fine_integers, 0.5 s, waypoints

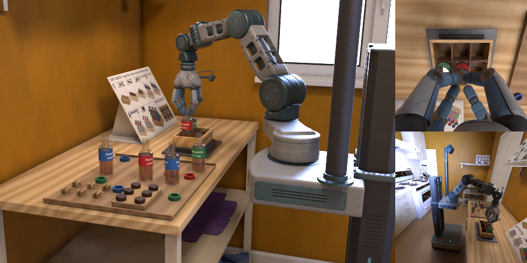R 515 -366 951, 0 0 -100, 69 72 0, 16, tips 0 -15 157, 18 0 157, 0 20 157, -17 0 157. Base. Camera -69 1365 1331, 29 -93 -25, -95 -30 1
51502,-36630,95092,11678,29161,25,1596,0,-1500,15708,1798,0,15709,0,1996,15676,-1665,0,15747,0,0,0

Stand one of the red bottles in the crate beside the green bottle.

51421,-36595,94120,11674,29157,24,117,0,-494,15208,-3,200,14709,100,197,14676,134,200,14747,-6,0,4
